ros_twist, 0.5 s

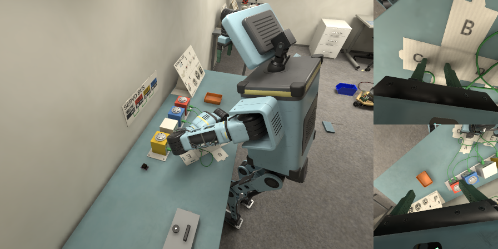R 405 -150 438, 0 0 -100, 0 100 0, 110. L 254 91 14, 0 1 -100, 35 93 0, 44. Base. Camera -89 833 914, 45 -57 -69, -79 -62 0

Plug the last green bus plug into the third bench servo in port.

right_twist: {linear: {x: 0.000, y: 0.000, z: 0.000}, angular: {x: 0.00, y: 0.00, z: 0.00}}
right_gripper: {position: 0.110}
left_twist: {linear: {x: -0.007, y: -0.038, z: 0.000}, angular: {x: 0.00, y: 0.00, z: 0.00}}
left_gripper: {position: 0.044}
cmd_vel: {linear: {x: 0.000, y: 0.000}, angular: {z: 0.000}}
